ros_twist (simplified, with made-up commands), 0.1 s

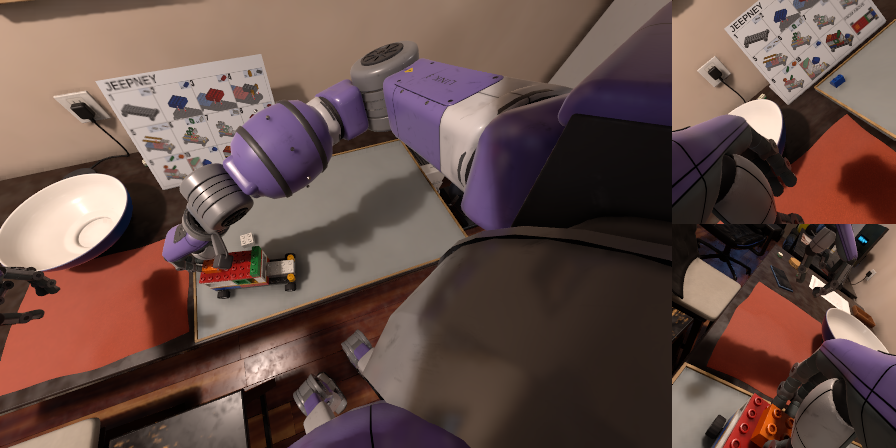R 410 53 140, 2 -1 -100, 54 84 1, 27, tips 15 25 124, 24 67 125, 7 66 125, -10 43 56. L 515 303 176, 0 0 -100, -86 50 0, 24, tips 15 -27 124, 24 -67 126, 7 -66 125, -10 -40 66. Base. Head -41 61. Camera 120 -43 585, 37 -32 -87, -66 -75 0

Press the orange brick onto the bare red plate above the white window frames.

right_twist: {linear: {x: 0.001, y: -0.001, z: -0.011}, angular: {x: 0.00, y: 0.00, z: 0.00}}
right_gripper: {position: 0.012}
right_thumb: {thumb_x: 0.003, thumb_y: 0.074, thumb_z: -0.030}
right_index: {index_x: 0.002, index_y: -0.034, index_z: -0.008}
right_middle: {middle_x: -0.006, middle_y: -0.034, middle_z: -0.025}
right_ring: {ring_x: 0.000, ring_y: 0.000, ring_z: 0.000}
left_twist: {linear: {x: 0.000, y: 0.000, z: 0.000}, angular: {x: 0.00, y: 0.00, z: 0.00}}
left_gripper: {position: 0.024}
left_thumb: {thumb_x: 0.000, thumb_y: 0.000, thumb_z: 0.000}
left_index: {index_x: 0.000, index_y: 0.000, index_z: 0.000}
left_middle: {middle_x: 0.000, middle_y: 0.000, middle_z: 0.000}
left_ring: {ring_x: 0.000, ring_y: 0.000, ring_z: 0.000}
cmd_vel: {linear: {x: 0.000, y: 0.000}, angular: {z: 0.00}}
head: {pan: 0.00, tilt: 0.00}
